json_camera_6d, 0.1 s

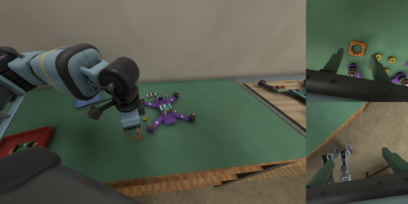R 394 113 135, 0 72 69, 95 22 -24, 110. L -71 94 373, 0 72 69, -28 -66 70, 60. Base. Head 19 44. Camera 381, 0 -72 -69
{"right": {"position": [0.394, 0.113, 0.135], "rotation": [0.325, -0.652, 0.685, 0.946, 0.225, -0.235], "gripper": 0.110}, "left": {"position": [-0.071, 0.094, 0.373], "rotation": [-0.961, 0.194, -0.198, -0.277, -0.661, 0.697], "gripper": 0.060}, "base": [0.000, 0.000, 0.000], "head": [0.332, 0.761]}

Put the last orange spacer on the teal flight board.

{"right": {"position": [0.394, 0.112, 0.136], "rotation": [0.325, -0.652, 0.685, 0.946, 0.224, -0.236], "gripper": 0.110}, "left": {"position": [-0.071, 0.110, 0.389], "rotation": [-0.962, 0.191, -0.198, -0.275, -0.660, 0.699], "gripper": 0.060}, "base": [0.000, 0.000, 0.000], "head": [0.331, 0.761]}
